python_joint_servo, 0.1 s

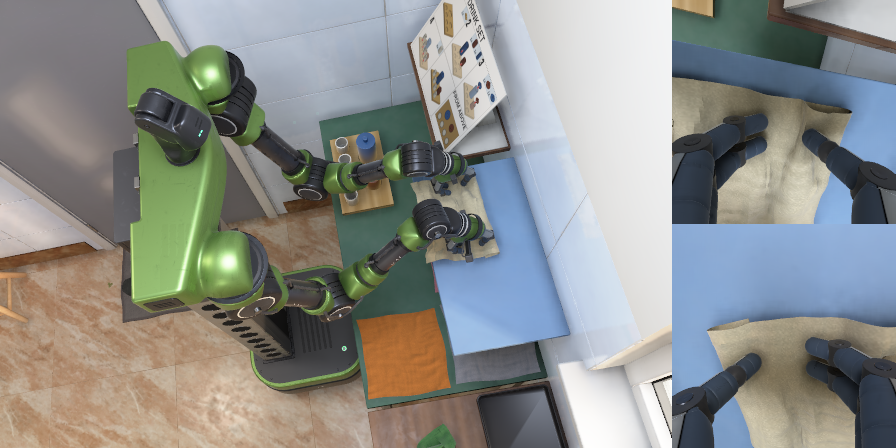R joints -16 16 113 -15 -82 -164, 601 -107 371, 17 -1 -99, -98 7 -17, 40, tips 0 -29 146, 12 27 146, -12 27 146. L joints -21 18 111 -20 -82 -160, 603 70 370, 17 1 -98, 98 8 18, 31, tips 0 25 145, 12 -23 146, -12 -22 146. Torso joints 759. Base. Camera 350 -612 1825, -6 40 -91, 98 -16 -13
right.servo_j([-0.284, 0.281, 1.980, -0.265, -1.424, -2.867])
right.gripper.move(0.040)
right.move_thumb(0.000, -0.029, 0.146)
right.move_index(0.012, 0.027, 0.146)
right.move_middle(-0.012, 0.027, 0.146)
left.servo_j([-0.369, 0.310, 1.932, -0.344, -1.427, -2.791])
left.gripper.move(0.031)
left.move_thumb(0.000, 0.025, 0.145)
left.move_index(0.012, -0.023, 0.146)
left.move_middle(-0.012, -0.022, 0.146)
torso.move(0.759)
base.move(0.000, 0.000, 0.000)

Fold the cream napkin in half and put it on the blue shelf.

right.servo_j([-0.288, 0.260, 1.999, -0.270, -1.427, -2.864])
right.gripper.move(0.046)
right.move_thumb(0.000, -0.030, 0.146)
right.move_index(0.012, 0.032, 0.147)
right.move_middle(-0.012, 0.034, 0.147)
left.servo_j([-0.376, 0.288, 1.955, -0.349, -1.432, -2.786])
left.gripper.move(0.035)
left.move_index(0.012, -0.028, 0.147)
left.move_middle(-0.012, -0.027, 0.147)
